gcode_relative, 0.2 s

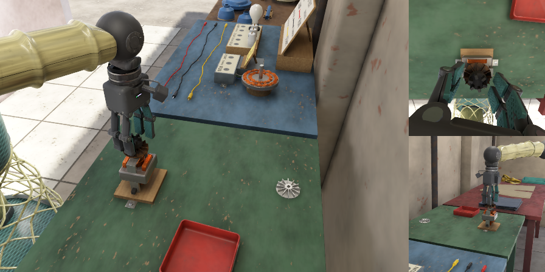R 684 46 933, -1 -1 -100, -16 -99 1, 58. Camera 1027 -427 1389, -27 73 -63, 94 35 0

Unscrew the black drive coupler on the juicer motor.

G91 G1 X0.4 Y0.4 Z0.4 A0.2 B-0.4 C-20.8 S22.0
